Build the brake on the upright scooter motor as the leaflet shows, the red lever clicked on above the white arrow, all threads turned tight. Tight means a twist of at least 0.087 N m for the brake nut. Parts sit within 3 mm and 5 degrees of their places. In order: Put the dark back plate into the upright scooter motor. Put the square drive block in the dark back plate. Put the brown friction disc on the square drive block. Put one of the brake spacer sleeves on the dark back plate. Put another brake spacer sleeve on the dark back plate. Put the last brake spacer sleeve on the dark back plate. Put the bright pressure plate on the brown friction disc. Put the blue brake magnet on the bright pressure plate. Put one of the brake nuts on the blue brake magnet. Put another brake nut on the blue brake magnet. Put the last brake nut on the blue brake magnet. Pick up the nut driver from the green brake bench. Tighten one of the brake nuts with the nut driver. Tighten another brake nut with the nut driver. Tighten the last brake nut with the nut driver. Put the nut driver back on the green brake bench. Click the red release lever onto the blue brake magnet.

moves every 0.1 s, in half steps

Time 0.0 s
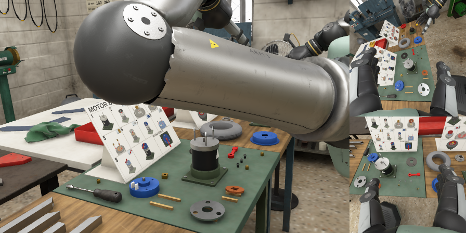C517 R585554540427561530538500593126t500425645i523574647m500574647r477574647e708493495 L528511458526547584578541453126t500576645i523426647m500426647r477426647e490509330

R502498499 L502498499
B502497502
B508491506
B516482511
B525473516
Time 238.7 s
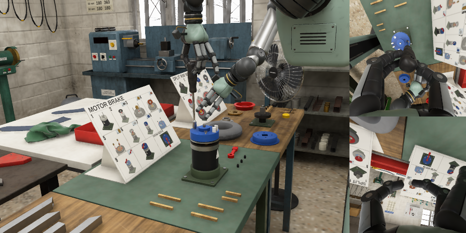C517 R527587588434565539474529408015t500483629i523603629m500515631r477602630e612494618 L515543525499600497432501573019t500519645i523482646m500482646r477422645e509430461

hold
hold
L501504492500530500500
L504504489500560500500
L505504490500572500500
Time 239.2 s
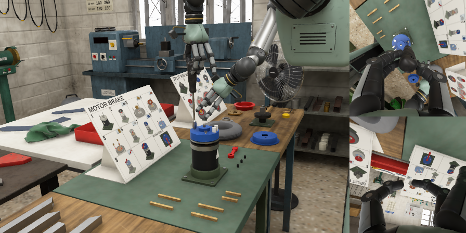C517 R527587588434565539474529408015t500483629i523603629m500515631r477602630e612494618 L516543524498600498455501590019t500519645i523482646m500482646r477422645e510428461

L505504490500572500500e516486500
L502504487500574500500e517486499
L502504487500574500500e514488498
L501504489500572500500e513488500
L501504489500568500500e513490500
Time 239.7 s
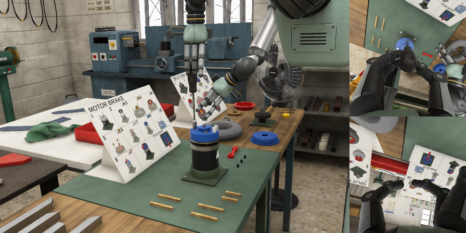C517 R527587588434565539474529408015t500483629i523603629m500515631r477602630e613494618 L516543523497600499521501598019t500519645i523482646m500482646r477422645e515424460

L501504492500544500500e506494500
hold
L500504494t500473487i500523490m500518493
hold
L500502494
L502496496
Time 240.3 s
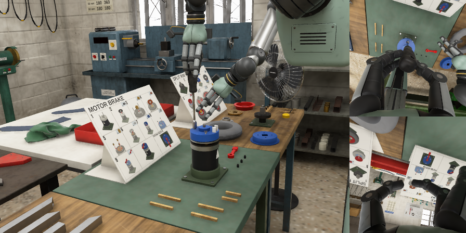C517 R527587588434565539474529408015t500483629i523603629m500515631r477602630e612494618 L516543522497600500534501594019t500519645i523482646m500482646r477422645e516423460

L500488497502492499500
L501488502502452499500
L501494504500408500500e484516506
L500498506500390500500
L496498508500384500500
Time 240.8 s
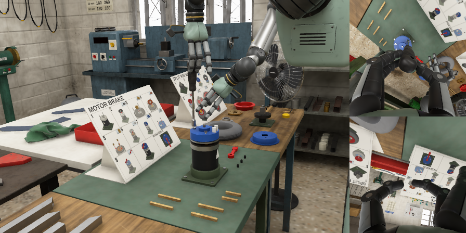C517 R527587588434565539474529408015t500483629i523603629m500515631r477602630e613494618 L516541524498600498467501594019t500519645i523482646m500482646r477422645e512426459

L495498507500386500500e475526508
L493500504500384500500e475526505
L490498501500386500500e473528502
L492498499500384500500e470530499
L490498498500386500500
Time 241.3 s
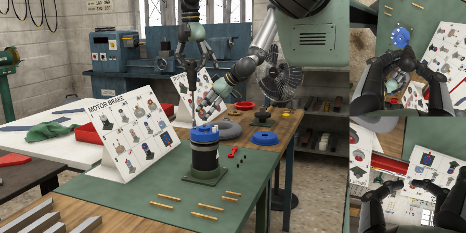C517 R527587588434565539474529408015t500483629i523603629m500515631r477602630e613494618 L514541525500600497401501514019t500519645i523482646m500482646r477422645e505433459

L490500495500394500500e474526494
L495500494500432500500e486514496
L499498496
hold
L503498497500500500500
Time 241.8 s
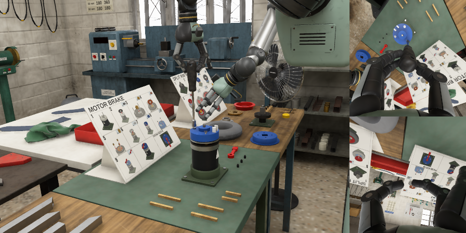C517 R527587588434565539474529408015t500483629i523603629m500515631r477602630e613494618 L512541525501600498404501474019t500519645i523482646m500482646r477422645e501436458

hold
hold
L500502494
L502508493
L503508495
